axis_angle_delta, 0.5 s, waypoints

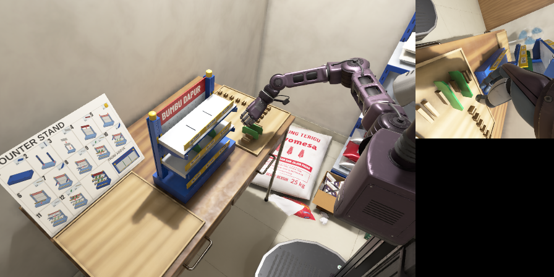R 516 -272 93, 45 -4 -89, -5 100 -7, 14, tips 13 26 104, 17 52 106, 3 53 105, -11 53 102, -23 54 92. Base. Camera 216 550 873, 36 -60 -72, -85 -52 0

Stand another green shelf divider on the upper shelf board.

position: 0.1 0.1 -5.2; rotation: -0.74 -0.22 0.64 0.6; gripper: 1.4; thumb: 0.0 0.0 0.0; index: 0.0 0.0 0.0; middle: 0.0 0.0 0.0; ring: 0.0 0.0 -0.1; little: 0.0 -0.1 0.0
